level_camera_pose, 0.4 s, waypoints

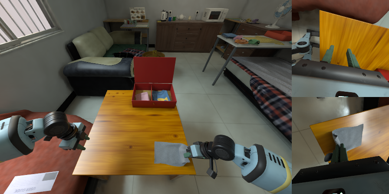R 225 605 149, -40 91 8, -92 -40 -3, 2. L -325 541 191, 7 100 0, 1 0 100, 41. Base. Head 0 45. Camera 1234, 0 71 71, 100 0 0
R556651287460591508408460497002 L419635298507600500501500600041 B500500500 E500500

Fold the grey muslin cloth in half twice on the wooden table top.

R552651287475596508403475497003 E501500
